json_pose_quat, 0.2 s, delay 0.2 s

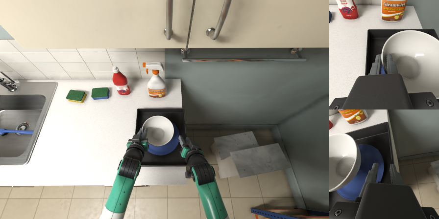R 477 -93 999, 69 14 -71, -13 -94 -31, 26. L 513 100 1014, 77 -7 -64, 1 -99 12, 11. Base. Head 0 63. Camera 263 0 1724, 45 0 -89, 0 -100 0
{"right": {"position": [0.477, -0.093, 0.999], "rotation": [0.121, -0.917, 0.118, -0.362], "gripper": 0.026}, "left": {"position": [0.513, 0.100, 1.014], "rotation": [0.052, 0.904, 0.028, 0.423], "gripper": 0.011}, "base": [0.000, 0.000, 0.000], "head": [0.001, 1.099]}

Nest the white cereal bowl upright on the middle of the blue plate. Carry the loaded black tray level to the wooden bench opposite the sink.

{"right": {"position": [0.494, -0.105, 0.994], "rotation": [0.019, -0.910, 0.017, -0.415]}, "left": {"position": [0.512, 0.087, 0.995], "rotation": [0.058, 0.905, 0.025, 0.421], "gripper": 0.000}, "head": [0.004, 1.100]}
